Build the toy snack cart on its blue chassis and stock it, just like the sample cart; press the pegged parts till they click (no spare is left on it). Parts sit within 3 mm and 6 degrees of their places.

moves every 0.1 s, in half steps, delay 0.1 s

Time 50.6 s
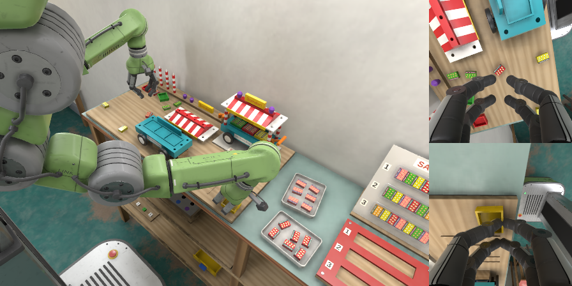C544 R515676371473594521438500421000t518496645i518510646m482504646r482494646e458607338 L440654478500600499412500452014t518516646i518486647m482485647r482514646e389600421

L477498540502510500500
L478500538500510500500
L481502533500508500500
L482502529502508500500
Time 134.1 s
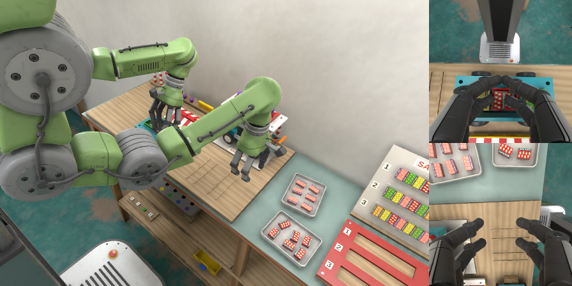C544 R532655386500600500435500424050t519467647i518533647m482533647r482467647e466607347 L461658431470589465424500565000t518508646i518495646m482482647r482514646e412592419

Lt500501500i500500499m500504499r500498500
Lt500507500i500492500m500501499r500502500
Lt500511501i500486501m500498500r500505501
Lt500510501i500486501r500505501
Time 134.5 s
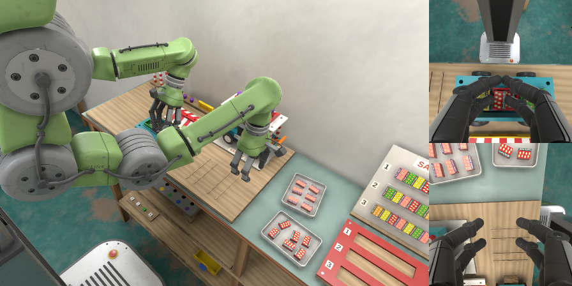C544 R532655386500600500435500424050t519467647i518533647m482533647r482467647e466607347 L461658431470589465424499565000t518509646i518494646m482482647r482515646e412592419

Li500491501m500497500r500506501
Lr500506502
Lm500496500r500506502
hold
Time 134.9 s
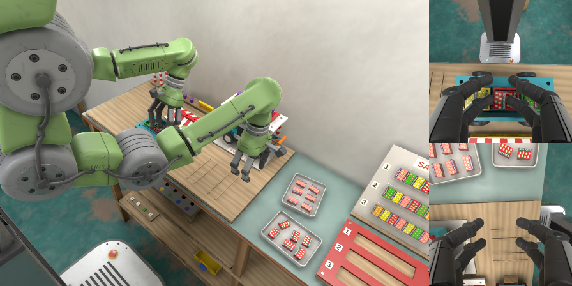C544 R532655386500600500435500424050t519467647i518533647m482533647r482467647e466607347 L462658431470589465424500565023t518519647i518481646m482482646r482518646e412592419

Lr500504502
Lm500497501r500504502
hold
hold
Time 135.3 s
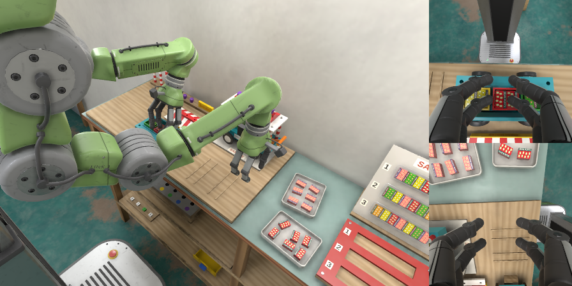C544 R532655386500600500435500424050t519467647i518533647m482533647r482467647e466607347 L462658431470589465424500565023t518520647i518481647m482480646r482520646e412592419

L496482509501502494500t500504499i500496500m500494501r500508501
L497464523504504483500m500493501r500509501
L501464555509510469500t500503500m500497500r500503500
L501478582515514457500m500501500r500498499
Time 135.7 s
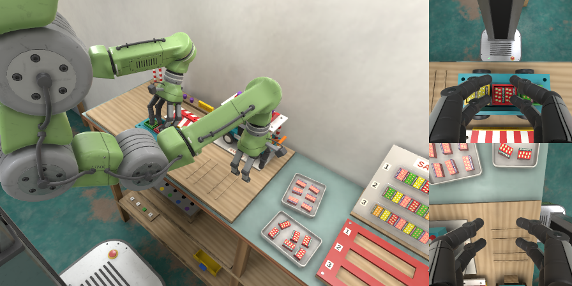C544 R532655386500600500435500424050t519467647i518533647m482533647r482467647e466607347 L462655433475591467425503566028t518522646i518478647m482476647r482526647e409591419

L502490594519518450500
L501498592523520449500
L502504588527520450500
L502508586530520452500
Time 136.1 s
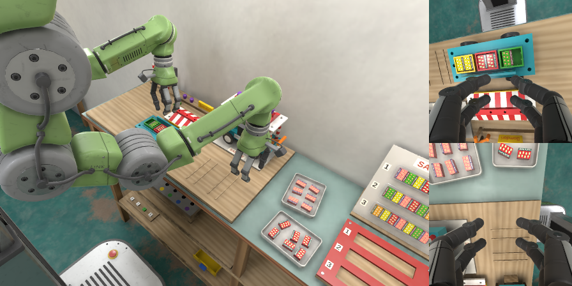C544 R532655386500600500435500424050t519467647i518533647m482533647r482467647e466607347 L464652450500597478436517575031t518523647i518477647m482476647r482524647e400602420

L503510583532520453500
L503514583534518453500
L504518587538516454500
L505522589541514455500
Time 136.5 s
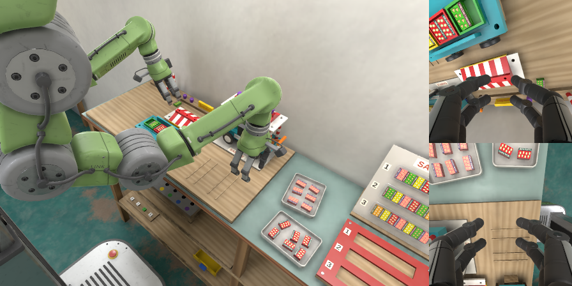C544 R532655386500600500435500424050t519467647i518533647m482533647r482467647e466607347 L466654469533594495455520587031t518523647i518477647m482477647r482524647e391613420

L505526589539512458500
L503530583536510463500
L503534565530506470500
L502532543522502478500
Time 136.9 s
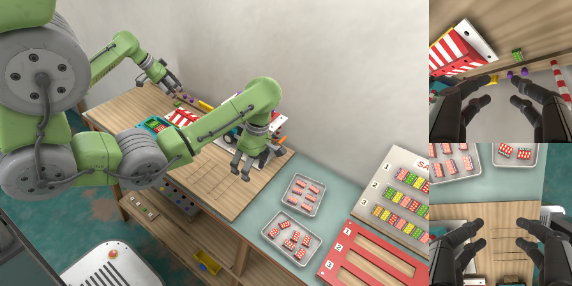C544 R532655386500600500435500424050t519467647i518533647m482533647r482467647e466607347 L469659491564575515471506596031t518523647i518477647m482477647r482524647e385620419

L501520520
L499508504503498497500
hold
hold
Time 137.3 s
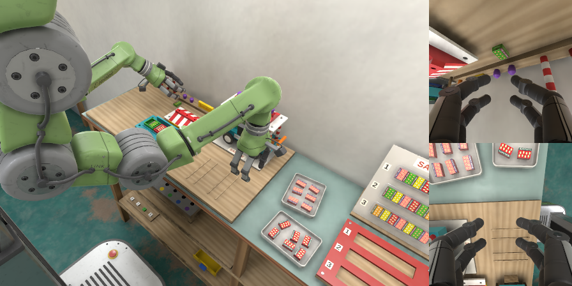C544 R532655386500600500435500424050t519467647i518533647m482533647r482467647e466607347 L470664498571567520473500596031t518523647i518477647m482477647r482524647e384623419

hold
hold
L500516500
L500532500500500498500
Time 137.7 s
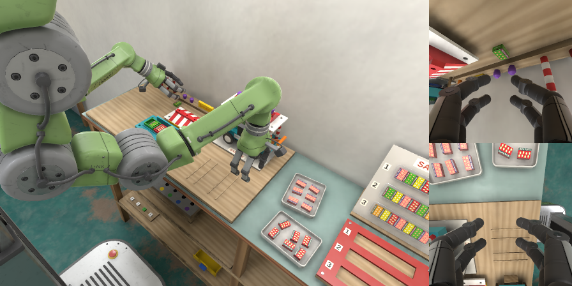C544 R532655386500600500435500424050t519467647i518533647m482533647r482467647e466607347 L470664498571567521472500596031t518523647i518477647m482477647r482524647e384623419

L498536500
L498534499
L498532499500498500500
L500526498
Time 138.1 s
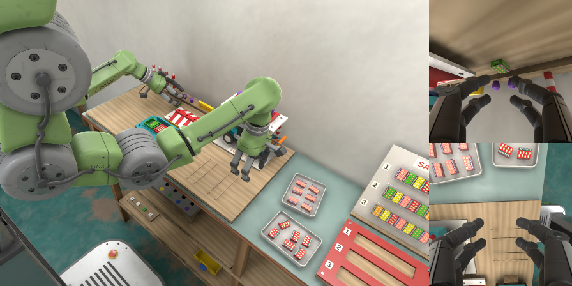C544 R532655386500600500435500424050t519467647i518533647m482533647r482467647e466607347 L470671498572567520472500596031t518523647i518477647m482477647r482524647e384623420

L500514498
hold
L498500499
Lt500497500i500503500m500503500r500497500
Lt500495500i500505500m500505500r500495500
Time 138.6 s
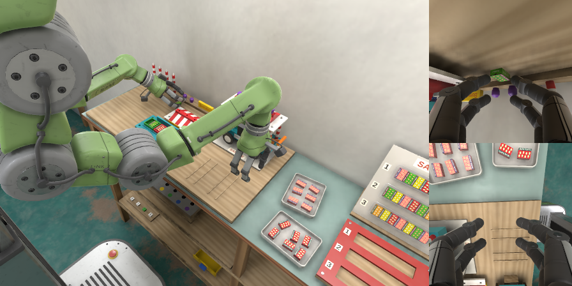C544 R532655386500600500435500424050t519467647i518533647m482533647r482467647e466607347 L470675498571567521471500596031t518523647i518477647m482477647r482524647e384624420

Lt500495500m500506500
Lt500495500i500505500m500506500r500495500
Lt500495500i500505500m500506500r500495500
Lt500495500i500505500m500506500r500495500
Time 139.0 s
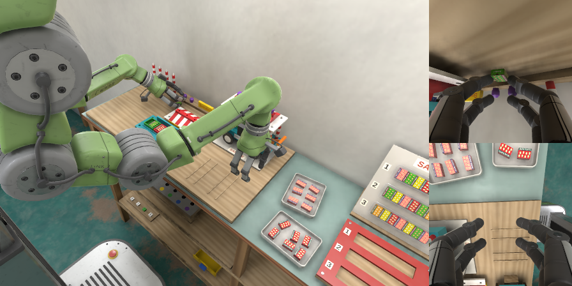C544 R532655386500600500435500424050t519467647i518533647m482533647r482467647e466607347 L470675498571567521471500596020t518517647i518482647m482483647r482519647e384624420

Lt500500499i500501500m500506500r500495500
Lt500500499i500500499m500506499r500495500
Lm500506500r500495500
Lm500505500r500495500
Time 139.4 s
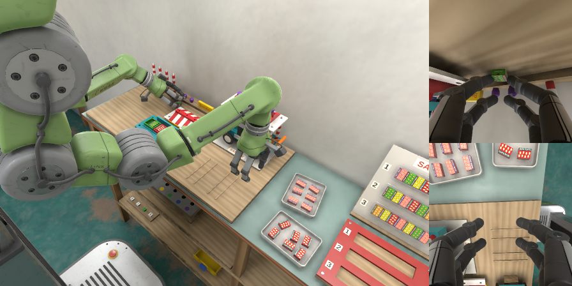C544 R532655386500600500435500424050t519467647i518533647m482533647r482467647e466607347 L470675498571567521471500596019t518517647i518482647m482489647r482514647e384624420

Lm500505500r500495500
Lm500504500r500495500
Lr500495500
Lt500497499i500504499m500504498r500496498
Lt500494498i500509497m500509495r500492496
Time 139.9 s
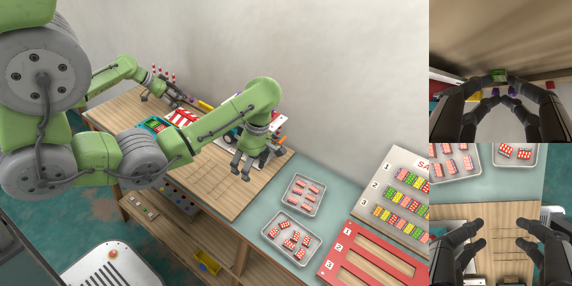C544 R532655386500600500435500424050t519467647i518533647m482533647r482467647e466607347 L470675498571567521471500596019t518517647i518482646m482494647r482508647e384624420

Lt500495498i500507498m500508496r500494496
Lt500496499m500506498r500495498
Li500505499m500506498
Lr500494498
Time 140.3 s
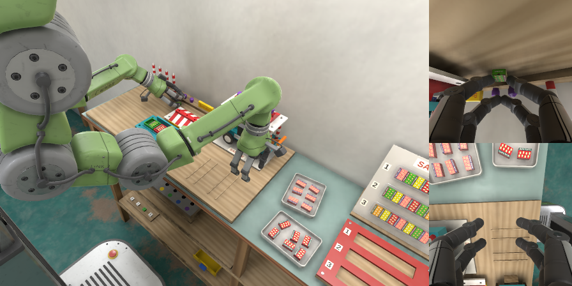C544 R532655386500600500435500424050t519467647i518533647m482533647r482467647e466607347 L470675498571567521471500596016t518516646i518483646m482495646r482507646e384624420

Lm500506497
Lt500495498i500506498m500507497r500493497
hold
Li500507498
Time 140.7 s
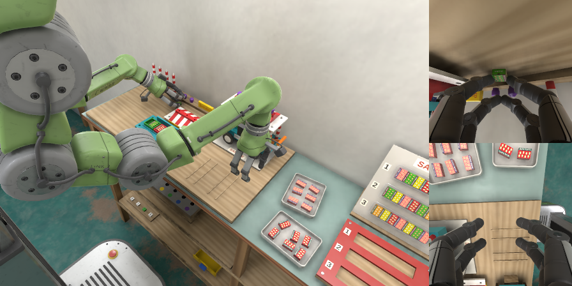C544 R532655386500600500435500424050t519467647i518533647m482533647r482467647e466607347 L470675498571567521471500596017t518516646i518483646m482495647r482508647e384624420

L500498498
hold
Lr500492497
Lm500508497
L498498499
Lt500495498i500508497m500508496
L493498496r500492496
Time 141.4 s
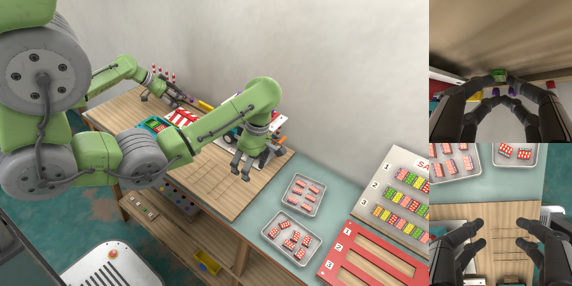C544 R532655386500600500435500424050t519467647i518533647m482533647r482467647e466607347 L470675498571567521471500596016t518516646i518483646m482496647r482507647e384624420

L481498490t500494498
L472498488m500508496
L471496489
L479498491t500497499i500504499m500504498r500496498
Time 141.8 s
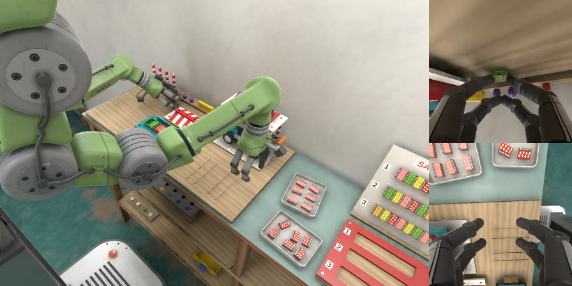C544 R532655386500600500435500424050t519467647i518533647m482533647r482467647e466607347 L466675496571567521471500596016t518515646i518484646m482496646r482507646e382625417

L491500496t500501500i500501500m500500501r500499500
Li500499500m500499500r500501500
Lt500502500i500498500m500498500r500502500
Lt500502500i500497500m500498499r500502500
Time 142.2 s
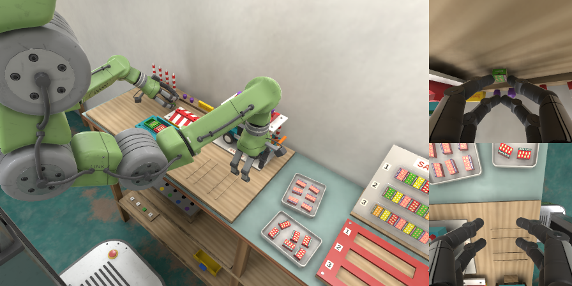C544 R532655386500600500435500424050t519467647i518533647m482533647r482467647e466607347 L464675495571567521471500596019t518517647i518482646m482494647r482509647e381625416

L498498499t500503500i500497500m500497500r500503500
Lt500508500i500492500m500487500r500513500
Lt500506500m500484500r500513500
Lt500503500i500496500
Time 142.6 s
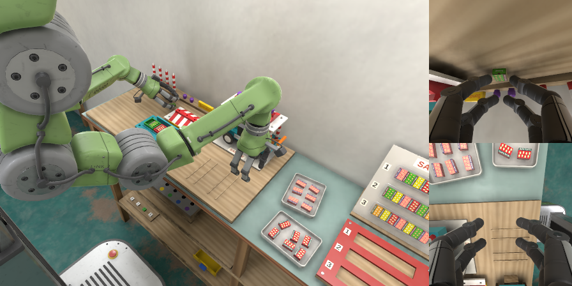C544 R532655386500600500435500424050t519467647i518533647m482533647r482467647e466607347 L464675495571567521471500596029t518523647i518477646m482488647r482515647e381625416

Li500501500
L500490498t500499500i500502500
L500476498r500501500
L498466499
